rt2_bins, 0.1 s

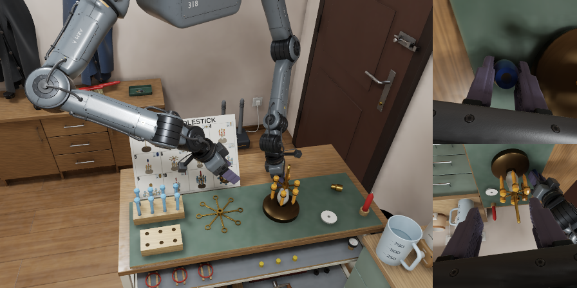R 349 -147 299, 21 57 -79, -94 34 0, 60. L 346 161 41, 28 19 -94, 58 -82 1, 28. Base. Camera 881 -688 1016, -58 52 -63, 66 75 2

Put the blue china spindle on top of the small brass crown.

0 128 128 128 128 128 128 92 128 128 139 128 128 128 205 128 128 128
